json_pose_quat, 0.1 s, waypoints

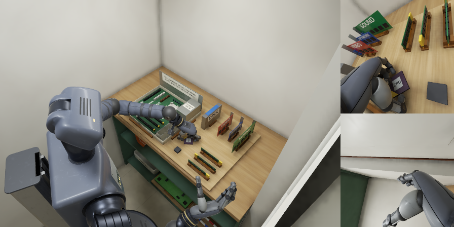R 420 -193 341, 44 58 69, 82 -56 -5, 96, tips 15 -12 123, 21 106 124, 4 106 125, -13 107 122, -28 104 102. L 536 220 14, 1 1 -100, -87 49 0, 36, tips 15 -11 112, 15 -82 113, 6 -43 74, -10 -40 67, -21 -39 59. Base. Camera 140 -502 1088, 26 64 -72, 92 -39 -2
{"right": {"position": [0.420, -0.193, 0.341], "rotation": [0.437, -0.361, -0.164, -0.808], "gripper": 0.096, "thumb": [0.015, -0.012, 0.123], "index": [0.021, 0.106, 0.124], "middle": [0.004, 0.106, 0.125], "ring": [-0.013, 0.107, 0.122], "little": [-0.028, 0.104, 0.102]}, "left": {"position": [0.536, 0.220, 0.014], "rotation": [0.004, -0.503, 0.864, 0.001], "gripper": 0.036, "thumb": [0.015, -0.011, 0.112], "index": [0.015, -0.082, 0.113], "middle": [0.006, -0.043, 0.074], "ring": [-0.010, -0.040, 0.067], "little": [-0.021, -0.039, 0.059]}, "base": [0.000, 0.000, 0.000]}

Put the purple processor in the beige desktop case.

{"right": {"position": [0.422, -0.193, 0.341], "rotation": [0.435, -0.362, -0.169, -0.807]}, "left": {"position": [0.536, 0.221, 0.007], "rotation": [-0.001, -0.503, 0.864, -0.001], "gripper": 0.028, "thumb": [0.016, -0.017, 0.107], "index": [0.016, -0.077, 0.108]}, "base": [0.000, 0.000, -0.001]}
